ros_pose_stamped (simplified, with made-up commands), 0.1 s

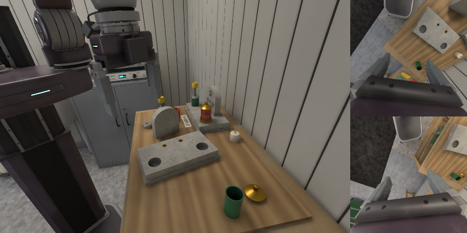R 345 -56 388, 0 0 -100, 0 100 0, 94. L 413 203 335, 0 0 -100, 0 100 0, 94. Base. Camera 694 49 460, -64 60 -48, 71 70 -7
right_pose: {position: {x: 0.3453, y: -0.0557, z: 0.3881}, orientation: {x: 0.000, y: -1.000, z: 0.001, w: 0.001}}
right_gripper: {position: 0.0940}
left_pose: {position: {x: 0.4125, y: 0.2025, z: 0.3352}, orientation: {x: 0.000, y: -1.000, z: 0.001, w: 0.001}}
left_gripper: {position: 0.0940}
base: {forward: 0.0000, left: 0.0000, turn_left: 0.000}

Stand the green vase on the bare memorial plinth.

right_pose: {position: {x: 0.3454, y: -0.0562, z: 0.3881}, orientation: {x: 0.000, y: -1.000, z: 0.001, w: 0.000}}
left_pose: {position: {x: 0.4126, y: 0.2022, z: 0.3352}, orientation: {x: 0.000, y: -1.000, z: 0.001, w: 0.000}}
base: {forward: 0.0102, left: 0.0080, turn_left: -0.100}
